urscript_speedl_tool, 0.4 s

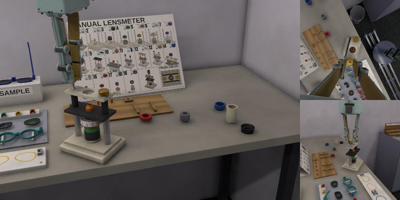R -212 323 878, 0 100 -1, -35 -1 -94, 26. Base. Camera 547, 0 42 91, 100 1 0

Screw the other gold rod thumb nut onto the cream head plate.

speedl(in_tool([-0.001, 0.003, 0.009, 0.02, -0.01, 0.00]), a=5)
rq_move(255)
set_base([0.000, 0.000, 0.000])
